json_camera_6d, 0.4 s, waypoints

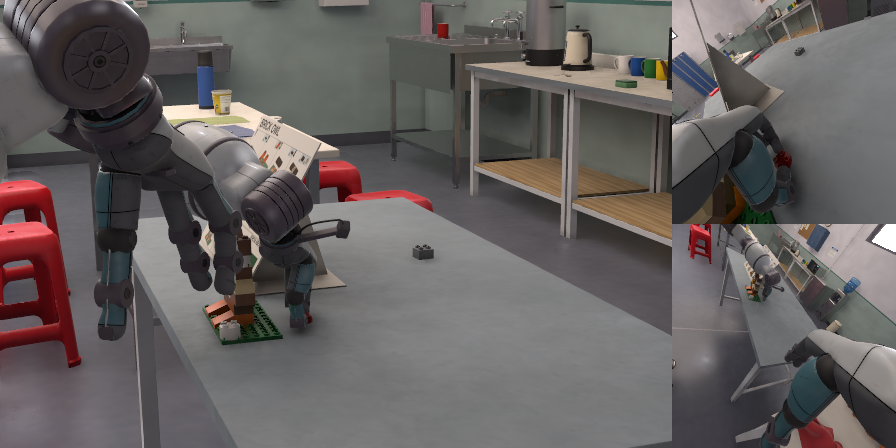R -144 59 928, 3 97 22, 43 -21 88, 119, tips 21 -14 152, 30 130 154, 6 130 155. L -58 161 1811, 2 97 23, -3 23 -97, 12, tips 24 -35 132, 26 -81 133, 8 -54 90. Base. Camera 554, -2 -98 -22
{"right": {"position": [-0.144, 0.059, 0.928], "rotation": [-0.903, -0.073, 0.422, 0.428, -0.212, 0.879], "gripper": 0.119, "thumb": [0.021, -0.014, 0.152], "index": [0.030, 0.130, 0.154], "middle": [0.006, 0.130, 0.155]}, "left": {"position": [-0.058, 0.161, 1.811], "rotation": [0.999, -0.013, -0.037, -0.033, 0.231, -0.972], "gripper": 0.012, "thumb": [0.024, -0.035, 0.132], "index": [0.026, -0.081, 0.133], "middle": [0.008, -0.054, 0.090]}, "base": [0.000, 0.000, 0.000]}

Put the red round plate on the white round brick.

{"right": {"position": [-0.143, 0.059, 0.928], "rotation": [-0.903, -0.072, 0.422, 0.428, -0.212, 0.879], "gripper": 0.119, "thumb": [0.021, -0.014, 0.152], "index": [0.030, 0.130, 0.154], "middle": [0.006, 0.130, 0.155]}, "left": {"position": [-0.058, 0.159, 1.811], "rotation": [0.999, -0.010, -0.036, -0.033, 0.230, -0.973], "gripper": 0.011, "thumb": [0.024, -0.036, 0.132], "index": [0.026, -0.080, 0.135], "middle": [0.008, -0.054, 0.087]}, "base": [0.000, 0.000, 0.000]}
